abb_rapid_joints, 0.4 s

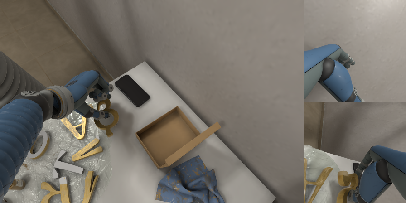R joints 47 88 68 132 -34 36 -121, 365 -438 71, 38 -32 -87, 63 77 0, 31, tips 26 37 198, 27 115 200, 11 71 104, -18 68 93. L joints 81 21 78 137 -30 93 2, 531 -143 649, 44 -88 17, -87 -47 -17, 154, tips 26 17 196, 37 -167 198, 7 -168 200, -22 -169 194. Torso joints 422. Camera 268 -788 752, 32 33 -89, 78 -63 5
T_ROB_R: MoveAbsJ [46.9,87.5,68.2,131.7,-34.3,36.4,-120.6], vmax, fine, tool0;
T_ROB_R: g_MoveTo 30.6;
T_ROB_R: Set_thumb [26.4,36.6,197.6];
T_ROB_R: Set_index [26.8,114.9,199.6];
T_ROB_R: Set_middle [10.9,71.4,103.9];
T_ROB_R: Set_ring [-18.4,67.9,92.8];
T_ROB_L: MoveAbsJ [81.5,20.9,78.2,136.8,-30.3,92.7,1.5], vmax, fine, tool0;
T_ROB_L: g_MoveTo 153.6;
T_ROB_L: Set_thumb [26.4,17.3,196.4];
T_ROB_L: Set_index [37.1,-167.1,198.5];
T_ROB_L: Set_middle [7.0,-167.7,199.6];
T_ROB_L: Set_ring [-22.1,-168.6,193.7];
Set_torso [421.9];

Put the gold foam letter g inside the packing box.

T_ROB_R: MoveAbsJ [51.3,88.7,70.2,135.2,-19.8,49.6,-118.9], vmax, fine, tool0;
T_ROB_R: g_MoveTo 15.6;
T_ROB_R: Set_thumb [26.9,41.7,196.8];
T_ROB_R: Set_index [27.8,109.8,199.2];
T_ROB_R: Set_middle [10.9,71.5,103.8];
T_ROB_R: Set_ring [-18.4,68.0,92.8];
T_ROB_L: MoveAbsJ [81.5,20.8,78.3,136.7,-30.1,92.7,1.5], vmax, fine, tool0;
